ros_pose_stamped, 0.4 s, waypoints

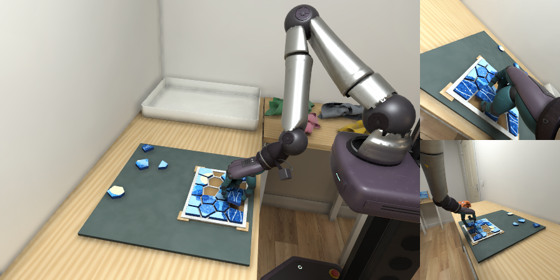R 415 70 58, 12 1 -99, 98 14 12, 24, tips 15 19 124, 15 73 125, 6 43 68, -10 41 60, -21 40 55. Base. Camera 401 736 659, 12 -84 -53, -98 -18 5
pose: {position: {x: 0.4148, y: 0.0700, z: 0.0578}, orientation: {x: 0.653, y: 0.755, z: 0.046, w: 0.042}}
gripper: {position: 0.0242}
thumb: {thumb_x: 0.0151, thumb_y: 0.0189, thumb_z: 0.1240}
index: {index_x: 0.0154, index_y: 0.0729, index_z: 0.1254}
middle: {middle_x: 0.0063, middle_y: 0.0432, middle_z: 0.0677}
ring: {ring_x: -0.0096, ring_y: 0.0414, ring_z: 0.0603}
little: {little_x: -0.0213, little_y: 0.0401, little_z: 0.0545}
base: {forward: 0.0000, left: 0.0000, turn_left: 0.000}

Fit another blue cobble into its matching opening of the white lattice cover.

pose: {position: {x: 0.4016, y: 0.0679, z: 0.0492}, orientation: {x: 0.653, y: 0.755, z: 0.045, w: 0.041}}
gripper: {position: 0.0093}
thumb: {thumb_x: 0.0152, thumb_y: 0.0241, thumb_z: 0.1232}
index: {index_x: 0.0159, index_y: 0.0682, index_z: 0.1250}
middle: {middle_x: 0.0063, middle_y: 0.0432, middle_z: 0.0684}
ring: {ring_x: -0.0097, ring_y: 0.0416, ring_z: 0.0603}
little: {little_x: -0.0210, little_y: 0.0401, little_z: 0.0544}
base: {forward: -0.0002, left: -0.0001, turn_left: 0.000}
